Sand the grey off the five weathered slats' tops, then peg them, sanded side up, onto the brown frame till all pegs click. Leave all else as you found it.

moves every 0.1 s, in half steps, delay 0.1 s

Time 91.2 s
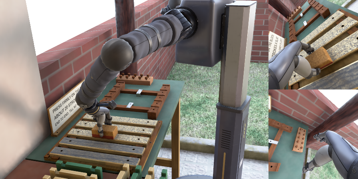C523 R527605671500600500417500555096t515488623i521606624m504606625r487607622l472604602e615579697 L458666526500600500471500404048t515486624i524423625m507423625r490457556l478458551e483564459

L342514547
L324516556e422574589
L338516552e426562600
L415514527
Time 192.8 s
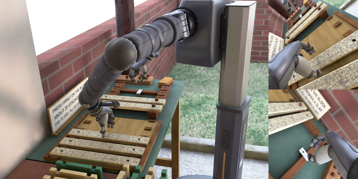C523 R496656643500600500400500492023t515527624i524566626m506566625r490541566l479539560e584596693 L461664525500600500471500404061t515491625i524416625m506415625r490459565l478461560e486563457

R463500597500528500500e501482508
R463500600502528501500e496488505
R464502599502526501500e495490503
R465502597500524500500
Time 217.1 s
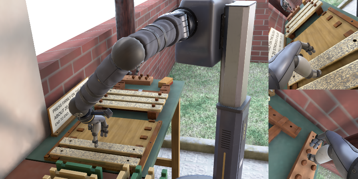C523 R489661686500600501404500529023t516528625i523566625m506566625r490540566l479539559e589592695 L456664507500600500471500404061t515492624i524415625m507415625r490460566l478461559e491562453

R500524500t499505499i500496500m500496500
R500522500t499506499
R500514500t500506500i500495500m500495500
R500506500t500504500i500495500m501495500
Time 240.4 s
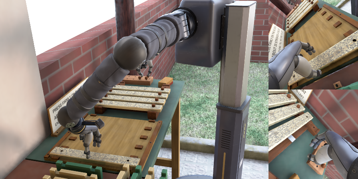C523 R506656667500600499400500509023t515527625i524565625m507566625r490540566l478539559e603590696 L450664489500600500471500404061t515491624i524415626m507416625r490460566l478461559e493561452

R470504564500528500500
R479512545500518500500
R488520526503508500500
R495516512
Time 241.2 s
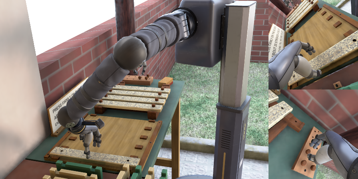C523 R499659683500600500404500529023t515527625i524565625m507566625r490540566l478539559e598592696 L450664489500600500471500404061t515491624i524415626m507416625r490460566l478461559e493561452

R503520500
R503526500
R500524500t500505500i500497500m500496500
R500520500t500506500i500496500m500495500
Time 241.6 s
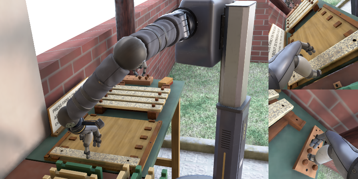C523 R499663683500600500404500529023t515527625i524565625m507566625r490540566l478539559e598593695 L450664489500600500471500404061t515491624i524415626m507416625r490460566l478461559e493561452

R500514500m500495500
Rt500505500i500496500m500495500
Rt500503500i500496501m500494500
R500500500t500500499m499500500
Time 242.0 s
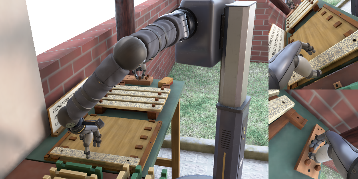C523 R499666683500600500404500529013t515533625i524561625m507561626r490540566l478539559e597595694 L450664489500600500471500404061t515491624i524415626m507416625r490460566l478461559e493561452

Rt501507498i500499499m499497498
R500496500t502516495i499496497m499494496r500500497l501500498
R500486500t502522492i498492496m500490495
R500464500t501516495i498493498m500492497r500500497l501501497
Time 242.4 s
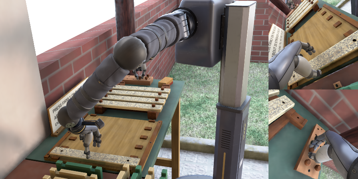C523 R499666683500600500404500529011t515534624i524560625m506559625r490540566l479539559e597594694 L450664489500600500471500404061t515491624i524415626m507416625r490460566l478461559e493561452

R498444499r500500497l501500497
R485432484500496500500i499492497r500500497
R468434467500488500500r500500497l500500498
R447458448500480500500e448494502
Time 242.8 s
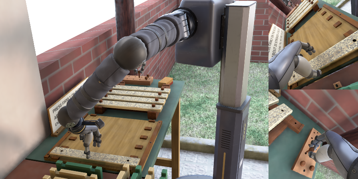C523 R498655681500600501404500528010t515535624i523560625m506559625r490540562l479539555e597591696 L450664489500600500471500404061t515491624i524415626m507416625r490460566l478461559e493561452

R432484435500474500500r500500497l500500498e427506495
R426496430498472499500e418514487
R426496430500470500500i498493498r500501497l500501498e417512483
R427496428500470500500
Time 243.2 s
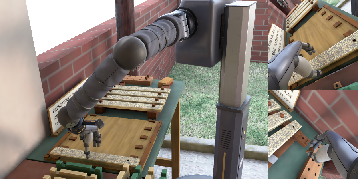C523 R484649668500600500401500510009t515535624i524560625m506559625r491540559l479539553e583592695 L450664489500600500471500404061t515491624i524415626m507416625r490460566l478461559e493561452

R429498430499470502500
R435498435499472502500
R444502446500476500500t500516494i499492497m500492496r499501499l500501499
R462510464502486501500
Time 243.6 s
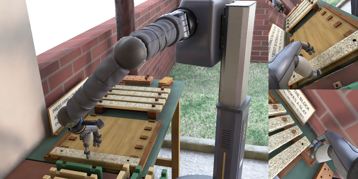C523 R468649653500600500401500487010t515535624i524560625m506559625r491541557l479540552e565593689 L450664489500600500471500404061t515491624i524415626m507416625r490460566l478461559e493561452

R482516481500494503500r499501499
R495512493499498502500r500501499
hold
hold
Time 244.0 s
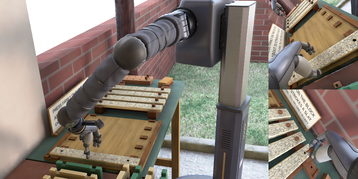C523 R462651647500600500402500480009t515535624i524560625m507559625r490542556l478541551e559595686 L450664489500600500471500404061t515491624i524415626m507416625r490460566l478461559e493561452

hold
R502508501
R502516501
R502516501
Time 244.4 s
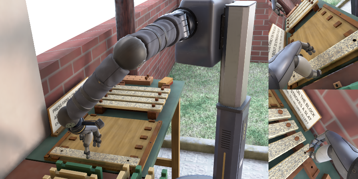C523 R462652647500600500402500480009t515535624i524560625m507559625r490543556l478541551e559595686 L450664489500600500471500404061t515491624i524415626m507416625r490460566l478461559e493561452

R500512500
R500512500
R500512500
R500514500
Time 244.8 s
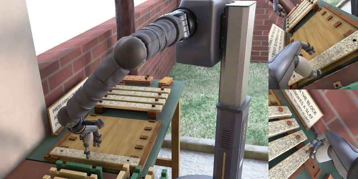C523 R463655648500600500402500480009t515535624i524560625m507559625r490543556l478541551e559597685 L450664489500600500471500404061t515491624i524415626m507416625r490460566l478461559e493561452

R500516500
R503522500
R503524500
R502518501e498500499
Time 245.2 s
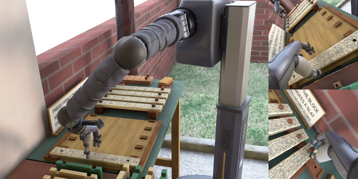C523 R463659648500600500402500480009t515535624i524560625m507559625r490543556l478541551e559598684 L450664489500600500471500404061t515491624i524415626m507416625r490460566l478461559e493561452

Rt501518493i498490497m499490496
Rt501521492i498489496
hold
Rt501516495i498492497m500492497 L500502500
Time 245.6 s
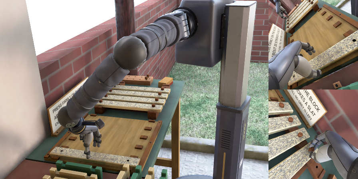C523 R463660647499600500402499480009t515536624i524559625m506559625r490543556l478541551e559598684 L450664489500600500471500404061t515491624i524415626m507416625r490460566l478461559e493561453

R500504500t500505498i499498499m500497499 L502512501
R500502500t500499500i500501500m500501500 L502524501
Rt500498500i500502500m500502500 L500528500
R499500502t500497500i500503500m500503500 L500528500t500496500i500504500m500504500
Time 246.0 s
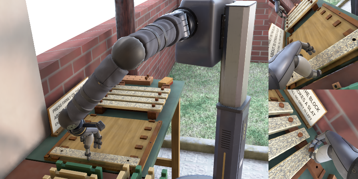C523 R463660647500600500402500480011t515534624i524560625m506560625r490543556l478541551e559598684 L451667489500600500471500404061t515491624i524415626m507416625r490460566l478461559e491562454

R500490500t500496500i500504500m500504500 L500522500t500495500m500505500
R500476500i500504500m500504500 L500514500i500505500m500505500
R500468500i500502500r500498502l500499502 Lt500496500i500505500m500505500
R497470500t501498500m500502500r500498506l501498505 Lt500496500i500505500m500505500
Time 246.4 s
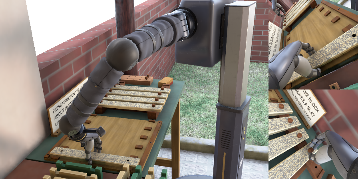C523 R462658648500600500402500480019t514530624i524564625m506564625r490543556l478541551e559597685 L450672489500600500471500404053t515487625i524419626m507420625r490460566l478461559e487563456

R481480494r500499505l500499504 Lt500496500i499505500m500505500
R468492491r500499503 Lt500501500i499506500m500499500
R474502493r500500502l500500502 Lt500493499i499504499m500503499
R491508498r500500502 Lt501483498i499507499m499507498r500500497l501499498
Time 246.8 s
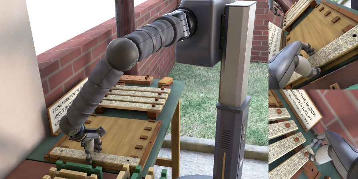C523 R459654647500600500402500480022t515529624i524565625m506566625r490541561l478540555e555596683 L450672490500600500471500404048t515486625i524423626m507423626r490460566l478461559e487563456

R502518501i499501500r500500502l500500502 L501496498t501476495i499511498m499512497
R504528501r500500502l500500502 L501488498i499512498r500500497l501499497
R503534500r500500502 L500474500t502477495i499514498m500514497r500500497
R504546501r500500502 L500460500r500500497l500500498
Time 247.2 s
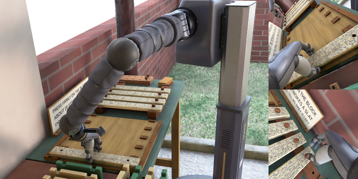C523 R458657646500600500402500480022t515529624i524566625m506566625r490540563l478540557e555597682 L451671489500600500471500404045t515483624i524423625m506423625r490460563l479460557e488562455

R506548500t499499501r500500502l501500501 L500452500m500513497r500500497l500500498
R509552502t500499501 L499450502r500500497l500500498
R507554504 L496456505
Rl500499501 L492466506r500499498l500499498
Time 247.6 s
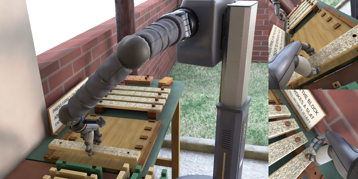C523 R458659646499600500402499480022t513529623i523566625m506566625r490540566l479540559e554599681 L451661488499600500471500404044t515484624i524424626m507424626r491460560l479460554e495560451

Rt502497502 L492482506
hold
Rt502497503 Lr499499499l500499498
Rt503497503
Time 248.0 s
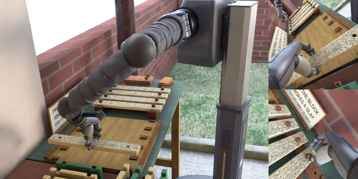C523 R458659646499600500402500480022t514529623i523566625m506566625r490540566l478539560e554599681 L452656489499600500471500404044t515484624i524424626m507424626r491459558l479459553e498559450

Rt503496503
Lr500499499
Rt504496502 L489502506
L488502508
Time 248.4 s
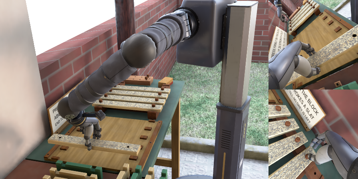C523 R458659646499600500402500480022t514529625i523566625m506566625r490540566l478539560e554598681 L451656489499600500471500404044t515484624i524424626m507424626r490459557l478459551e498559450

L488502508
Rt504496501
hold
Rt505496501
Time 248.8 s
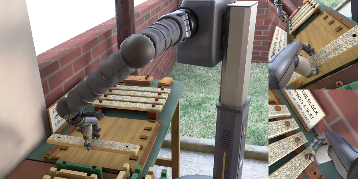C523 R458659646500600500402500480023t514528624i523566625m506566625r490540566l478539560e554598681 L450656489499600500471500404044t515484624i524424626m507424626r490458556l478458551e497559450

hold
R509538502t505496502 L497500516
R509504502 L504502538
R518484513499504502500t505494502e523490520 L513500564
R536474529499512504500t503494501e542486531 L524498585
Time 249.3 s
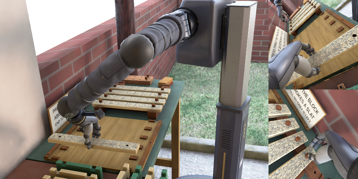C523 R458659646501600501402501480022t516529625i523566625m506566625r490540566l478539560e555598682 L451657493500600500471500404044t515484624i524424626m507424626r490458556l478458551e497559450

R558478546500518503500t498501499 L535496594
R575492557499520502500t496503498 L536496601
R581502565500520500500 L532498603
R580504567500522500500t498502499 L530500603
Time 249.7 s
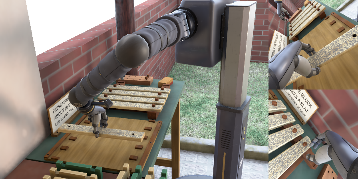C523 R470655655500600500400500492025t517526625i523566625m506566625r490540566l478539560e567596689 L457657513500600499471499404044t515484624i524424626m507424626r490458556l478458551e494559452

R578502566498522499500 L530500603
R581502565498522499500 L532500603
R582502567500524500500e583474517 L532498603
R581504565500522500500 L532498603
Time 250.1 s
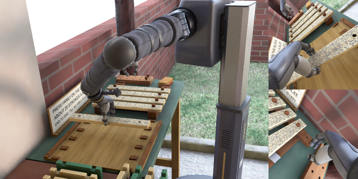C523 R488655670500600500400500509023t515528624i523566625m506566625r490540566l478539560e588594695 L464657536500600499471499404044t515484624i524424626m507424626r490458556l478458551e484563458

R578504566501520498500 L532500603
R575504563501520498500 L532500603
R563508553500516500500 L531498601
R545520534498508499500 L531498601e441526579
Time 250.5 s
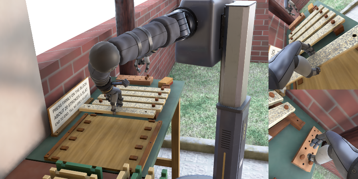C523 R505656685500600501403500525023t515528624i523566625m506566625r490540566l478539560e605587696 L471657559500600499470499404044t515484624i524424626m507424626r490458556l478458551e471568470

R524522518498504499500 L531500601e443522586
R508512507500502500500 L530500603
L530500603
L531498601
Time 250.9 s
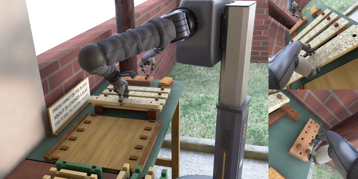C523 R512659690500600500404500530023t515528624i523566625m506566625r490540566l478539560e611585696 L478657582500600499470499404044t515484624i524424626m507424626r490458556l478458551e459574489

L532498600
R500500500 L534498601
L532500603e490528603
L530498603e497524604
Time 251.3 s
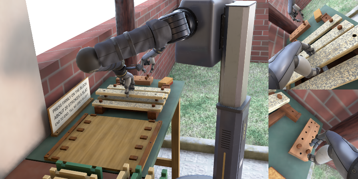C523 R512659690500600500404500529023t515528624i523566625m506566625r490540566l478539560e611586696 L485657605500600499471499404044t515484624i524424626m507424626r490458556l478458551e453583511

L531498601e504520602
L531498601e510516601
L531498601e517514600
L531498601e523512598
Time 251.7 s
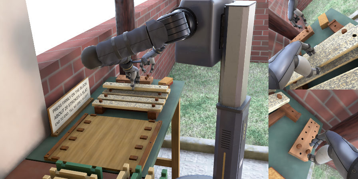C523 R512659690500600500404500529023t515528624i523566625m506566625r490540566l478539560e611586696 L492657628500600499471499404044t515484624i524424626m507424626r490458556l478458551e454587535

L529502597e530512593
L529512589e535514584
L521524567e534516562
L511534533e523520531
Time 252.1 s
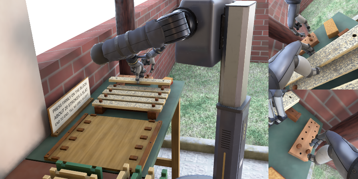C523 R512659690500600500404500529023t515528624i523566625m506566625r490540566l478539560e611586696 L499658650500600499471499404044t515484624i524424626m507424626r490458556l478458551e461590556

L503530508e513518509
L498514499e504508498
L498502499e500502497
Le498500499
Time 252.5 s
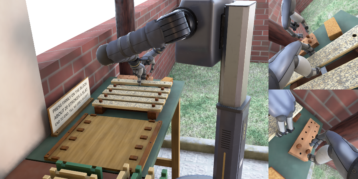C523 R512659690500600500404500529023t515528624i523566625m506566625r490540566l478539560e611585696 L500663655500600499471499404044t515484624i524424626m507424626r490458556l478458551e464593560

hold
R500504500 L501498498
R501514498 L504498495
R501522498 L505502497
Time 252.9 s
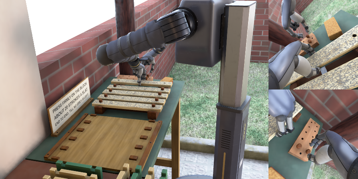C523 R512660690500600500404500529023t515528624i523566625m506566625r490540566l478539560e611586696 L500663655500600500471500404044t515484624i524424626m507424626r490458556l478458551e464593560

R500526500 L504508498500498500500
R500524500t500504500i500497500m500495500 L501512498
R501518498 L500510500
R500508500t500504500m500495500 L500508500
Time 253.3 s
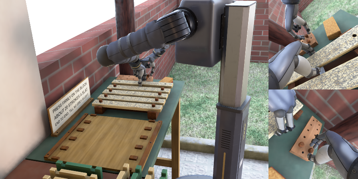C523 R512665690500600500404500529022t515528624i523566625m506565625r490540566l478539560e610588695 L501665654500600499472499404044t515484624i524424626m507424626r490458556l478458551e465594560

R500502500t500504500i500497500m500495500 L500506500
Ri500497500m500495500 Lt500488498i500506499m499507498
Rt500499500i500497501m501500500 L500500500t500499500i500499500m500500501
R500498500i500497500m500501499 L500498500t500501500i500498500m500498500
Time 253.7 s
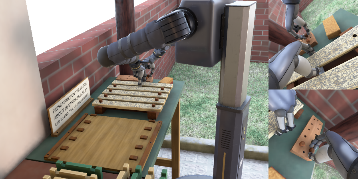C523 R512666690500600500404500529014t516532624i523562625m506560626r490540566l478539560e610589695 L501666654500600500471500404045t515484624i524424626m506424625r490458556l478458551e465595560

R500492500i500496500 Lt500502500i500497500m500497500
R500482500i500494500 L498494499t500503500i500496500m500496500
R500472500 L501486498t500504500i500495500m500496500r500501502l500501501
R501462498t500505499i500499499m500499500 L501478498t500502500i500497500l501503503
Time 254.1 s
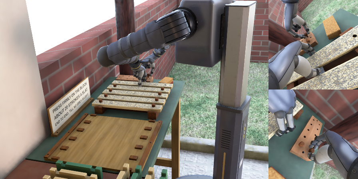C523 R512664690500600500404500529014t515530624i524558626m506561625r490540566l478539560e610588695 L501666654500600500472500404051t515487624i524421626m506421626r490458556l478458551e465595560

R500452497t500510497i499498498m500496498r500500498l501501498 L500470500r500501506l501502505
R504448490500496500500t501511497i499498498r500500497 L495462490t500506500i500493500m500493500r500501504
R511450475500488500500t501511497i499495498m500494498l501501497 L491458471t500515500i500485500m500484500
R519464460500480500500t501512497i499494498m500493498r500500497 L483462443t500516500i500484500m500484500r500500502l500499503
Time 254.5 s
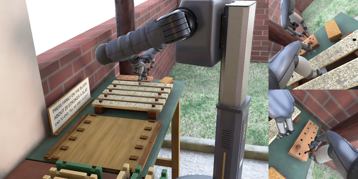C523 R512655689500600500404500528010t515533624i523557625m506560625r490540564l479540558e612584696 L501659653500600500472500404058t515490624i524417626m506417626r490459561l479461555e463592559

R525480447500474500500t501513496m500492497r500500497l500500498 L475476417m500489499r500500502l500500504e462478422
R530494441500470500500t501514495i499493497m499491496l500500498e518478500 L469488401r500500502e465480406
R529498440498466499500t501515495r500500497l500500498 L469492399r500500502e472482398
R527498441498466499500t501516495i499493498m499490496l500501498 L470494397r500500502e479482397
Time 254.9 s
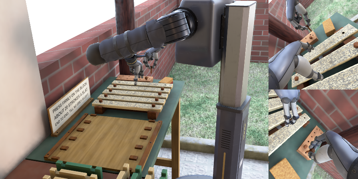C523 R518649678500600500400499510009t516534624i523556625m506560625r490540561l479540556e617579696 L495653637500600500472500404090t515505624i524401626m507401625r490460564l479461559e455587543

R530498441500466500500r500501497l500501498 L470494397500502500500r500500502e486478395
R530498441500464500500t501516494m500489495l500501498 L469492399
R530498441500464500500t501517494i498493497r500501498l500501498 L468492397
R530498441500466500500 L468494397498500499500
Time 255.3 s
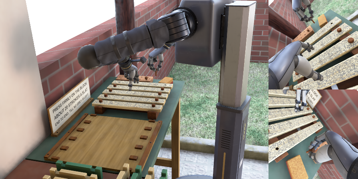C523 R524649665500600500402500483008t516535624i524555625m506560625r490541558l478541553e619576696 L489651614499600501471501404090t515506624i524401626m507401625r490460566l479461560e452582519

R527498441498466499500m500488494r499501498l500501498 L469494399
R527498444498468499500t501518493 L469492399
R526500449500470500500r499501499 L469492399
R523502456500474500500t501519493r500501500 L469492399
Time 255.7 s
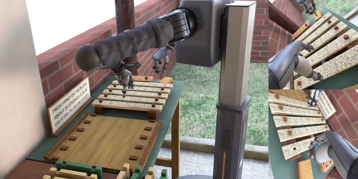C523 R530648652500600500409500458008t516535624i523554624m506560625r490542556l478542551e620576696 L481650591500600501471501404090t515506624i524401626m507401625r490460566l479461560e456576495

R517506462498480499500m499487494 L469492399
R511510475498486499500 L469494399
R505514491 L469494399
R501512498 L469492401
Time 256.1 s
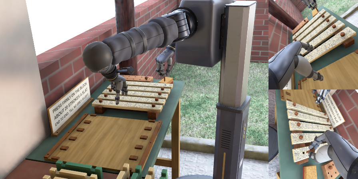C523 R534650644500600500417500444008t516535624i523554624m506560625r490543556l478542551e619577696 L475648568500600501471501404090t515506624i524401626m507401625r490460566l479461560e468568473

L471492406
L475494419500502500500
L480496438
L487498460
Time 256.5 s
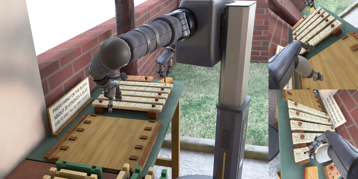C523 R535651644500600500418500443007t516535624i523554624m506560625r490543556l478542551e619578696 L468646548500600501471501404090t515506624i524401626m507401625r490460566l479461560e483563459

L493500483
hold
hold
hold
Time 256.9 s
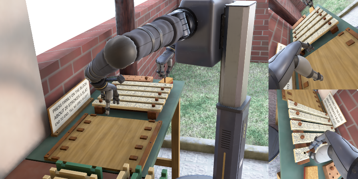C523 R534651644500600500418500443007t516535624i523554624m506560625r490543556l478542551e619578696 L467646542500600501471501404090t515506624i524401626m507401625r490460566l479461560e486561457

hold
L504498498
L507498495
hold
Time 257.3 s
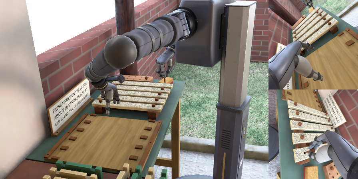C523 R534651644500600500418500443007t516535624i523554624m506560625r490543556l478542551e619578696 L467646542500600501471501404090t515506624i524401626m507401625r490460566l479461560e486561456

hold
hold
R501508498 L500500500
R503516500
